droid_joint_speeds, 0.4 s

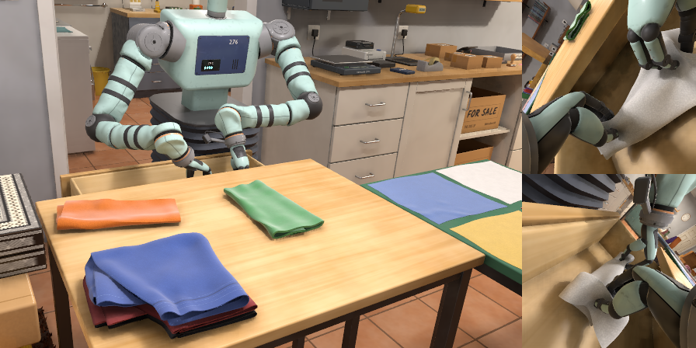R joints 17 37 -13 108 103 -102 -31, 390 -204 716, 0 0 -100, -1 100 0, 7, tips 19 30 104, 17 51 105, 3 49 104. L joints 64 11 -80 98 62 -121 135, 391 -67 717, -9 9 -99, -100 0 9, 7, tips 8 -31 103, 18 -49 105, 4 -53 105. Torso joints 191. Base. Camera 1606 -762 1311, -78 50 -37, 51 86 6

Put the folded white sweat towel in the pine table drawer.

[0.00, -0.01, -0.01, -0.02, -0.02, 0.01, -0.02, 1.00, 0.000, 0.000, 0.000, 0.000, 0.000, 0.000, 0.000, 0.000, 0.000, -0.01, 0.01, -0.01, 0.00, -0.02, 0.02, -0.01, 1.00, 0.000, 0.000, 0.000, 0.000, 0.000, 0.000, 0.000, 0.000, 0.000, 0.000, 0.000, 0.000, 0.000]
